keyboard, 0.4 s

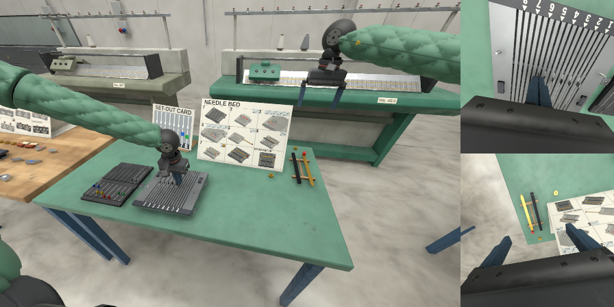R 330 221 601, 0 100 0, -98 0 20, 110. L -225 513 482, 0 100 4, -98 -1 21, 1. Base. Head 12 37. Camera 589, 0 60 80, 100 0 0

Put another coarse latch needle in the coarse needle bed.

R> a1 L> d1 f8 s2 x1
